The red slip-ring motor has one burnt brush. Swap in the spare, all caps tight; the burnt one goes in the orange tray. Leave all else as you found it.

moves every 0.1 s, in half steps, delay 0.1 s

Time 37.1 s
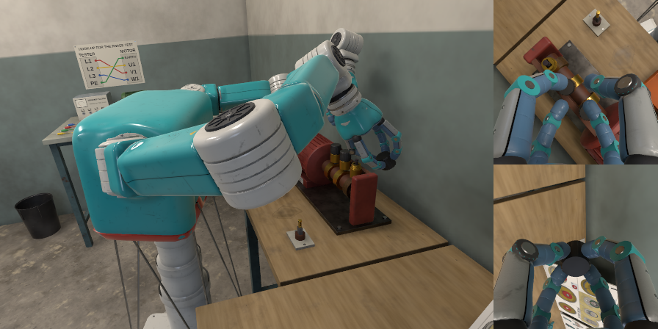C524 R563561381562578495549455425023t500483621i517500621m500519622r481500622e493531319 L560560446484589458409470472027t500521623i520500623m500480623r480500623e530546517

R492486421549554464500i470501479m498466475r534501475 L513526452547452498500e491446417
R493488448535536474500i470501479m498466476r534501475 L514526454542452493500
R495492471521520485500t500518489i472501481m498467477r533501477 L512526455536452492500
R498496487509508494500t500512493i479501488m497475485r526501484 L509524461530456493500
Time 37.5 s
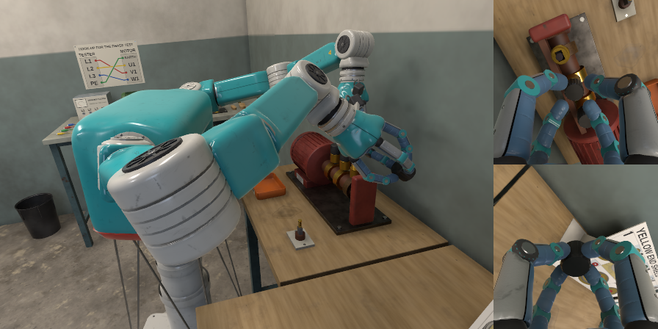C524 R562558366577563493510476403023t500483621i517500621m500519622r481500622e481534310 L563567436495599486425487435027t500521623i520500623m500480623r480500623e527537498

Ri479501488m497475485r526501484 L508516469521462494500
R498496502i479501488m497474485r526501484 L506510481511472496500
Rt500514493i478501487m497473484r527501483 L502504490505480497500
Ri477501486m497473483r528501482
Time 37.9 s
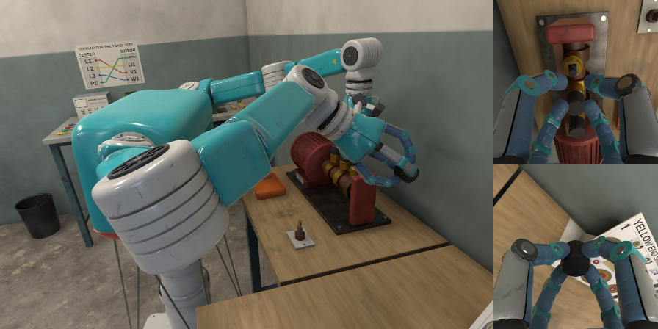C524 R562558365578562492508478403023t500483621i517500622m500519622r480500622e481534310 L566571431500600499445499417027t500521623i520500623m500480623r480500623e523535487

Rt499514492i477501486m497473483r528501482
Ri477501486m497473483r528501482
Ri478501487m497473484r528501483
Ri478501487m497473484r527501483 L498498500
Ri478501487m497473484r528501483 L500502498
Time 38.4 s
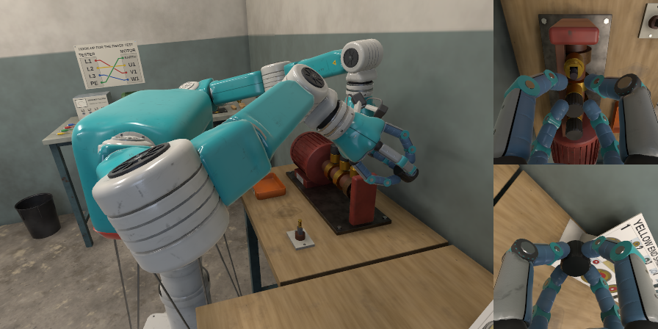C524 R562558365578562492508478403023t500483621i517500622m500519622r480500622e481534310 L566571430500600499446500416027t500521623i520500623m500480623r480500623e523535487

Ri478501487m497473483r528501483 L500508498
Ri478502487m497473483r528501483 L502516498
Ri478502487m497473483r528501482 L502522500
Ri478502487m497473483r528501482 L502524500
